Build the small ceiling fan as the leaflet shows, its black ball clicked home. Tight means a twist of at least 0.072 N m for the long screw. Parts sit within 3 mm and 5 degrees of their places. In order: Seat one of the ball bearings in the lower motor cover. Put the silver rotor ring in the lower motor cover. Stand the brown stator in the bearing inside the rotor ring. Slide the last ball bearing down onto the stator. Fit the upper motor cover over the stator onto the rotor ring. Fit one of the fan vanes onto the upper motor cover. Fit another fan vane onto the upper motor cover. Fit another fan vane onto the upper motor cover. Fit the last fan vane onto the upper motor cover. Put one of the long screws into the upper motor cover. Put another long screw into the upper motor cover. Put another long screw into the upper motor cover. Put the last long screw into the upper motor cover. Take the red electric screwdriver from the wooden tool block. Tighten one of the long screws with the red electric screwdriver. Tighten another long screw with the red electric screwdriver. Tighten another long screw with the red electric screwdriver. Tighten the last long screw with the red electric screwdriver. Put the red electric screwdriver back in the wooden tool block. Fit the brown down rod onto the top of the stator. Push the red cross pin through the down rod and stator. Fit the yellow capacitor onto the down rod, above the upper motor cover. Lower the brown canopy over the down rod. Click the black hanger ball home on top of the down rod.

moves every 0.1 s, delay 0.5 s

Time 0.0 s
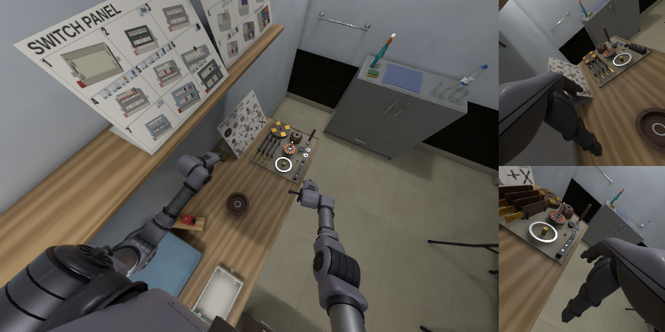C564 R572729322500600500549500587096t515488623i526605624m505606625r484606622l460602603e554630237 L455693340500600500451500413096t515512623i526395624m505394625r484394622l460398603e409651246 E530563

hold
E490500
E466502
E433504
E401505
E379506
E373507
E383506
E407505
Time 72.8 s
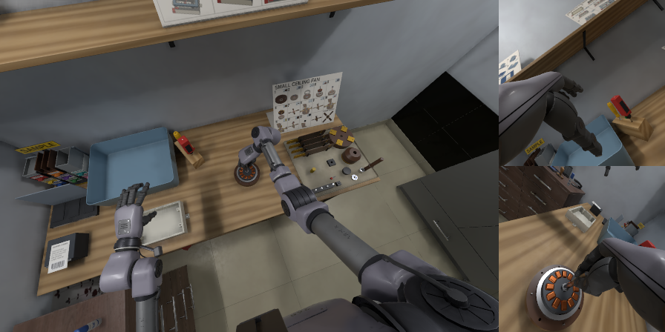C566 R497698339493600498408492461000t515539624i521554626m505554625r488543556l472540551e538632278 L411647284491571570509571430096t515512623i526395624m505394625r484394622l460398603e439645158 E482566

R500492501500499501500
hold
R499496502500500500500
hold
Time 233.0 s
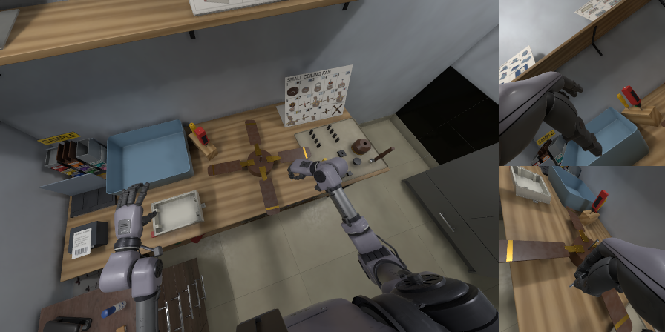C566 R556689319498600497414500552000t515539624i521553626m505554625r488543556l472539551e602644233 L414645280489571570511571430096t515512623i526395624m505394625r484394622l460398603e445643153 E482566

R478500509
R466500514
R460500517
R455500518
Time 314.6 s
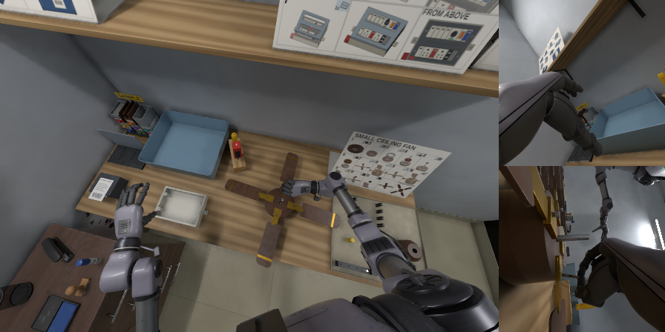C566 R541703314430548553428457445000t516538608i521550610m505544567r488541560l473538554e600643239 L411647283491571570509571430096t515512623i526395624m505394625r484394622l460398603e439645156 E482566

R504502496
R503502496
R503503497
R501504499
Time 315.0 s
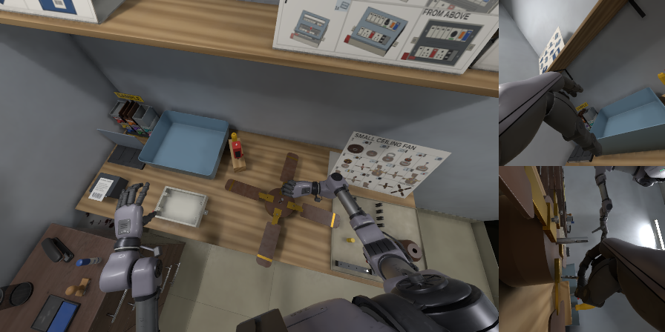C566 R542703313430548553428457445000t515538609i521550610m505544567r488541560l473538554e601643237 L411647283491571570509571430096t515512623i526395624m505394625r484394622l460398603e439645156 E482566

R500504500
R500504500
R501504500
R500504500
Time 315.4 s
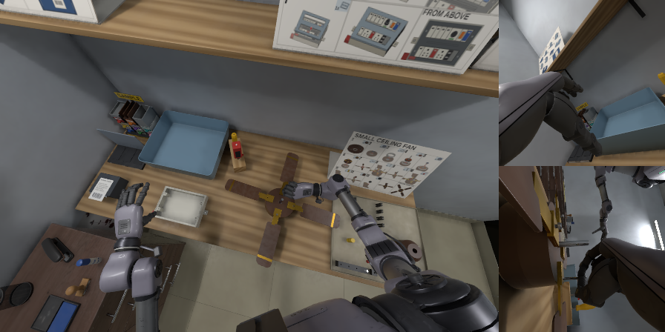C566 R543704311430548553428457445000t515538609i521550610m505544567r488541560l473538554e602642236 L411647283491571570509571430096t515512623i526395624m505394625r484394622l460398603e439645156 E482566

hold
hold
hold
Rt501502499i500499500
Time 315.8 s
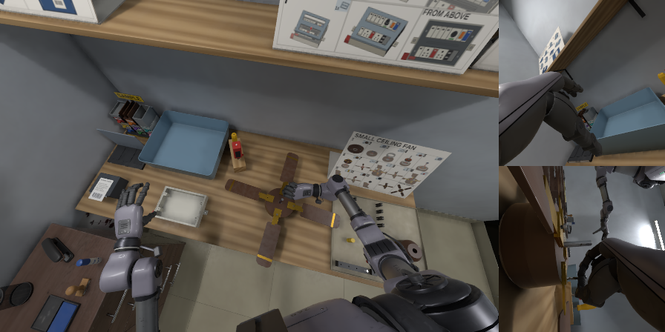C566 R544705311430548553428457445000t515538609i521550610m505544567r488541560l473538554e601643237 L411647283491571570509571430096t515512623i526395624m505394625r484394622l460398603e439645156 E482566

Rt499500500i500499500
Rt500499500i500501500
Rt500499500
Rt500498500i500502500
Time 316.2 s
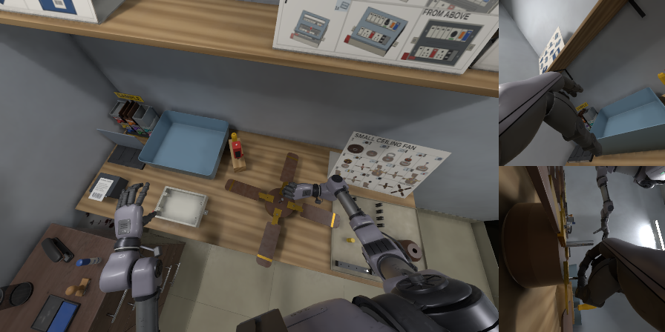C566 R543706311430548553428457445000t515538609i521550610m505544567r488541560l473538554e601643237 L411647283491571570509571430096t515512623i526395624m505394625r484394622l460398603e439645156 E482566

Rt500498500i500503500m500500501r500500501
Rt501495500i501508500m500500503r500499503l500499503
Rt501493500i501510500m500500505r500499504l500499504
Rt501494499m500500505r500499504l500500504
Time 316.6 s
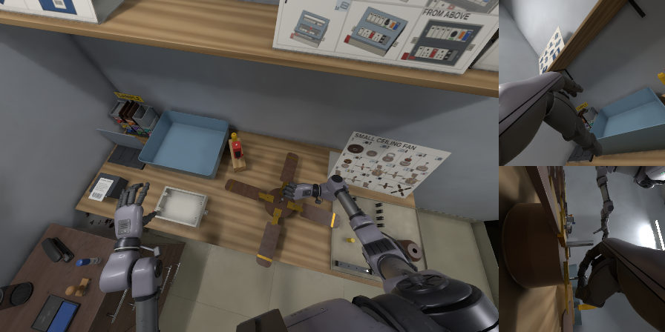C566 R543706311430548553428457445000t515537609i521551610m505544567r488541560l473538554e601643237 L411647283491571570509571430096t515512623i526395624m505394625r484394622l460398603e439645156 E482566

Rt500497499
Rt500500499m500500502r500500502l500500502
Rt500501500
hold
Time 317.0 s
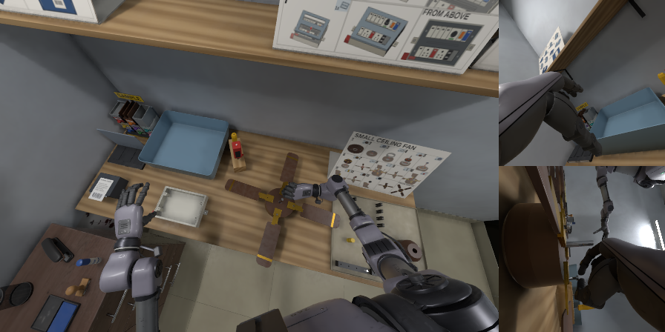C566 R543706311430548553428457445002t515533609i522556610m505544569r489541562l473538556e601643237 L411647283491571570509571430096t515512623i526395624m505394625r484394622l460398603e439645156 E482566

hold
R500492500
R500485500
R501483500
R500484500
R500491500
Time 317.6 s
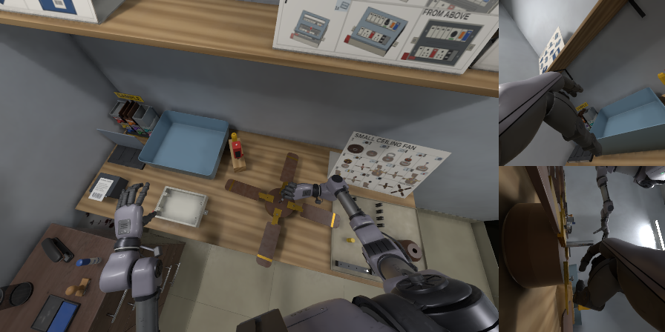C566 R543706311430548553428457445008t516530608i522562610m505544574r489540566l473537560e601643237 L411647283491571570509571430096t515512623i526395624m505394625r484394622l460398603e439645156 E482566

R500497500
hold
hold
Rt500499501i500502502m500500501
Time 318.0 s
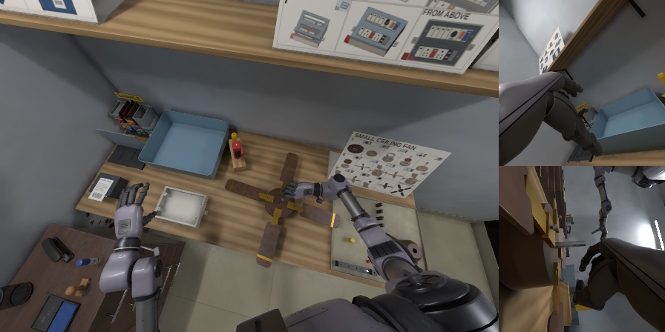C566 R544701311431549553428457445008t516530608i522562610m505544574r489540566l473537560e604641235 L411647283491571570509571430096t515512623i526395624m505394625r484394622l460398603e439645156 E482566

Rt499493508i501510510m500501512
Rt499479515i502526516m500514535
Rt500467514i503536512m500537547
Rt501468507i503531504m500557537
Rt501477500i501515499m500549517
Rt500489498i501506498m500528502
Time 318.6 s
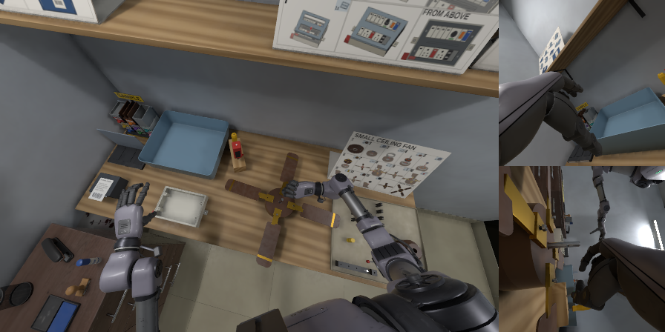C566 R543699311430548553428457445008t516530609i522562610m505544574r489540566l473537560e606641235 L411647283491571570509571430096t515512623i526395624m505394625r484394622l460398603e439645156 E482566

Rm500511499
hold
Rt500506501i500501500m500499500
R500496500t500509502i500498500m500494500
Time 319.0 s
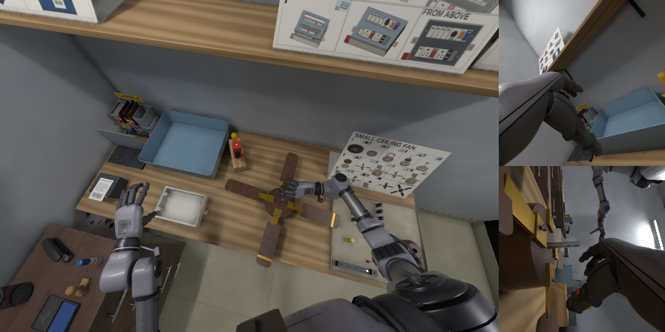C566 R543699311430548553428457445074t515499625i525600626m505577623r489540566l473537560e606641235 L411647283491571570509571430096t515512623i526395624m505394625r484394622l460398603e439645156 E482566

R500490500t500512501i499494500m500491500
R500488500t500512501i499491500m500489500
R500489500t500511500i499490500m500489500
R500493500t500511500i499490500m500489500
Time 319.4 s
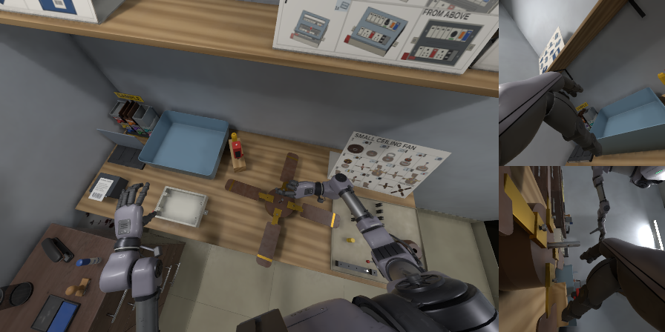C566 R543699311430548553428457445096t515488623i526602626m505606625r489540566l473537560e606641235 L411647283491571570509571430096t515512623i526395624m505394625r484394622l460398603e439645156 E482566

Rt500511500i499490500m500489500
Rt500511500i499490500m500489500
Rt500510500i499490500m500489500
Rt500509500i499490500m500489500
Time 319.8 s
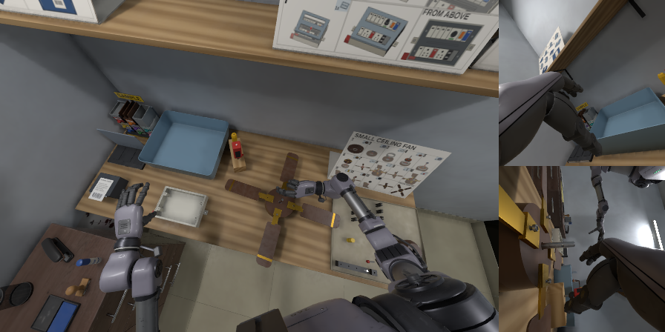C566 R543696311431549553428457445081t515501625i525596626m505597625r489540566l473537560e608639234 L411647283491571570509571430096t515512623i526395624m505394625r484394622l460398603e439645156 E482566

Rt500509500i499489500m500489500 B498501497
Rt500509500i499489500m500489500 B492503485
Rt500506500i499493500m500495500 B483507468
R500501497500499500500t500504500i499494500m500495500 B475511452
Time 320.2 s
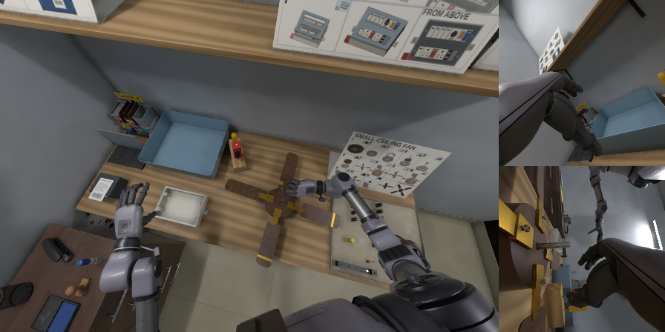C566 R543694311431549553428457445055t515514625i524583626m505583625r489540566l473537560e609639233 L411647283491571570509571430096t515512623i526395624m505394625r484394622l460398603e439645156 E482566

R500501497t500501499i500497499m500499499 B469514442
Rt500506498i500495499m500496499r500500499l500500499 B466516436
Rt500502500i500499500m500498500r500499500l500500499 B465517433
Rt500503500i500498500m500499500r500500499 B466516436
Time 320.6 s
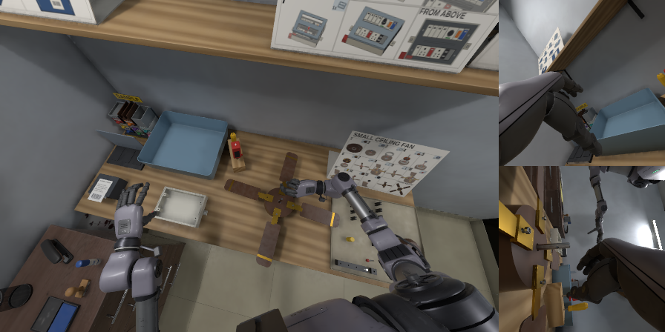C566 R544694310431548554428457446030t515525625i523570626m505569625r489540566l473537560e609639231 L411647284491571570509571430096t515512623i526395624m505394625r484394622l460398603e439645156 E482566

Rt500505499i500497499m500498499r500500498l500500498 B472512447
Rt500499500i500501500m500501500r500500501l500500501 B479509459
Rm500500501r500500501 B488505476
hold
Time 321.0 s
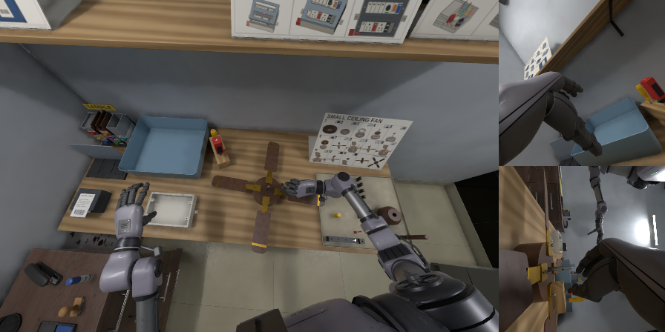C566 R544695309431548553428457445020t515529624i522564625m505565625r489540566l473537560e609640231 L411648283492571570508571430096t515512623i526395624m505394625r484394622l460398603e439647156 E482566

hold
hold
hold
hold
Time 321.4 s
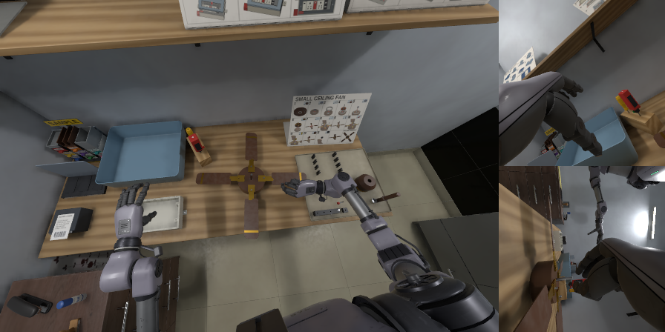C566 R542691306430548552429457444013t515534623i522561625m505563624r489540565l473537558e608636230 L410644278490571570510571430096t515512623i526395624m505394625r484394622l460398603e439642152 E482566

hold
R508499498498499497500
R518499495496498493500
R528499492494497489500
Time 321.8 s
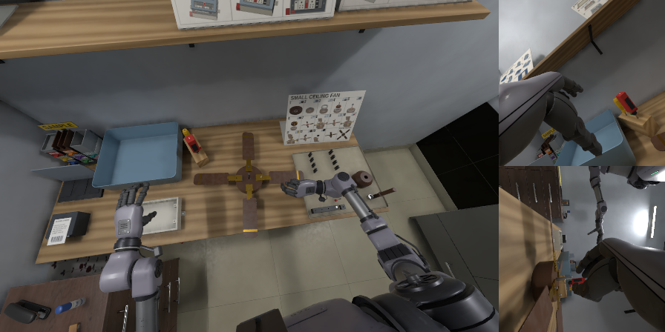C566 R543692307430548553429457444019t515530624i522564625m505563626r489540566l473537560e608637229 L410645279491571570509571430096t515512623i526395624m505394625r484394622l460398603e439643152 E482566

R533498490492497486500
R536497489491497485500
R537498489491496485500
R537498489491496485500
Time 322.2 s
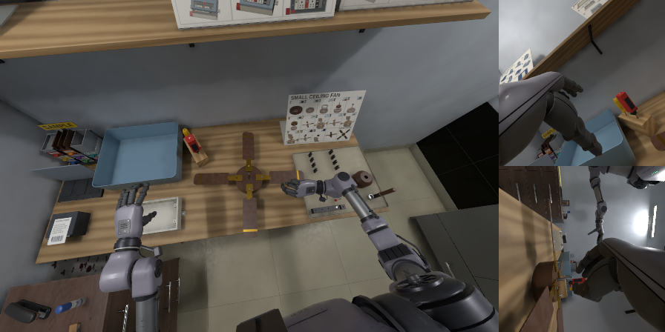C566 R544692306430550552428457445019t515530624i522564625m505563626r489540566l473537560e609636229 L410645279491571570509571430096t515512623i526395624m505394625r484394622l460398603e439643152 E482566

R536498489491496485500
R537499489491496484500
R537499489491496484500
R536499489491496485500
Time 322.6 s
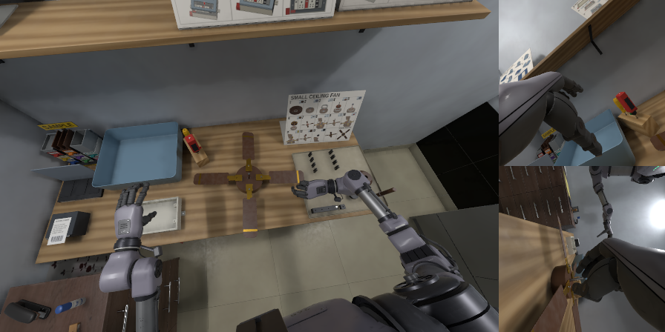C566 R558692302440568542423465446019t515530624i522564625m505563626r489540566l473537560e621627229 L410645279491571570509571430096t515512623i526395624m505394625r484394622l460398603e439643152 E482566

R535498490491496485500
R537499489491496484500
R537500489491496484500
R536504489491497485500
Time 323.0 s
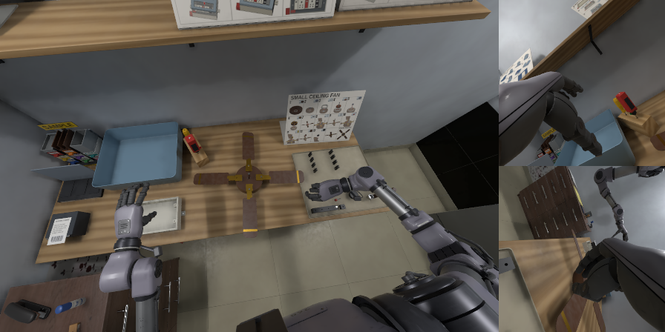C566 R574692296455585529420476445019t515530624i522564625m505563626r489540566l473537560e630616231 L410645279491571570509571430096t515512623i526395624m505394625r484394622l460398603e439643152 E482566

R535509489491497485500
R532520491492497486500
R525530492494497488500
R514532495496498493500
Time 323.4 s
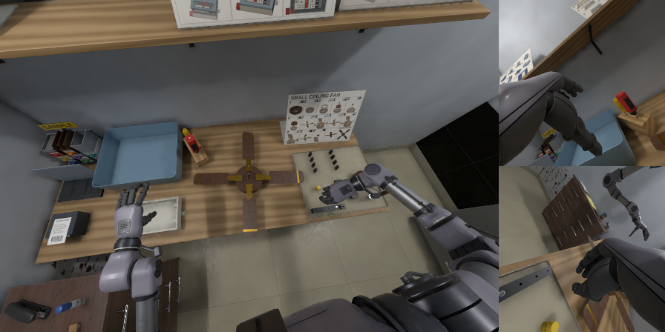C566 R591692291475596514419487443019t515530624i522564625m505563626r489540566l473537560e635607233 L410645279491571570509571430096t515512623i526395624m505394625r484394622l460398603e439643152 E482566

R505525498498499497500
R500515500
R499505500
hold
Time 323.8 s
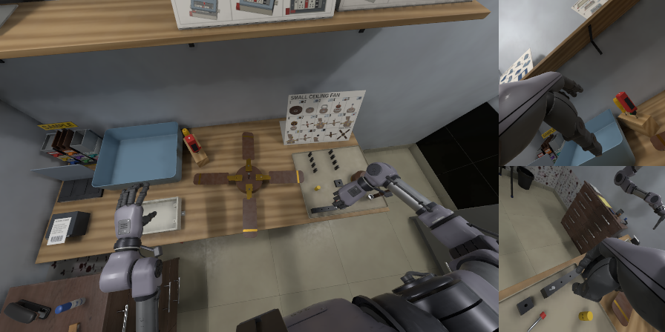C566 R607696286495600501420497440019t515530624i522564625m505563625r489540566l473537560e634609233 L410645279491571570509571430096t515512623i526395624m505394625r484394622l460398603e439643152 E482566

hold
hold
hold
hold
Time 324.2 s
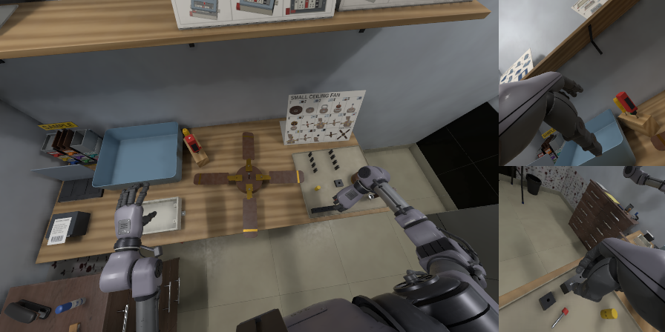C566 R611707284502600497421499439019t515530624i522564625m505563625r489540566l473537560e625621233 L410645279491571570509571430096t515512623i526395624m505394625r484394622l460398603e439643152 E482566

R499500501
hold
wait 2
R500507499
R500513498
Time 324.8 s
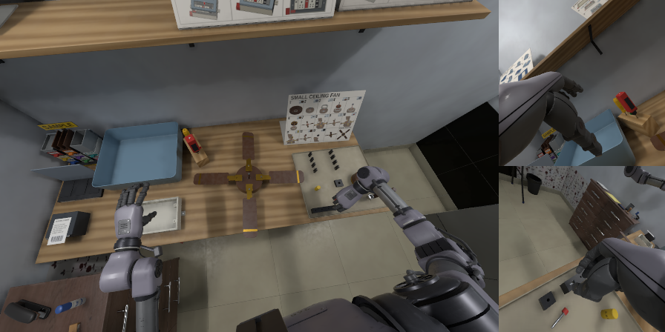C566 R611707284502600497421500439019t515530624i522564625m505563625r489540566l473537560e625621233 L410645279491571570509571430096t515512623i526395624m505394625r484394622l460398603e439643152 E482566

R499514498
R500512500
R500508501
hold
R500500500
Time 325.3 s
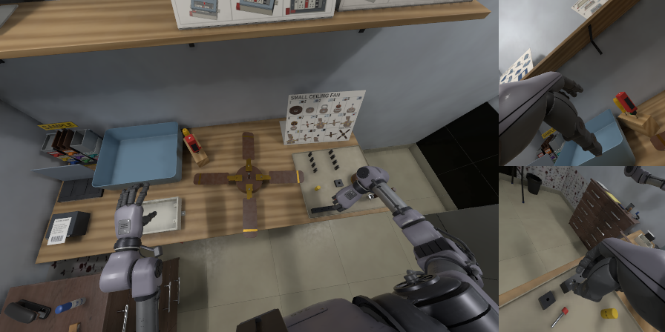C566 R611708284502600497421500439019t515530624i522564625m505563625r489540566l473537560e624623233 L410645279491571570509571430096t515512623i526395624m505394625r484394622l460398603e439643152 E482566

hold
Rt500501500i500498500m500498500
Rt500504500i499495500m500495500
Ri499495500m500495500
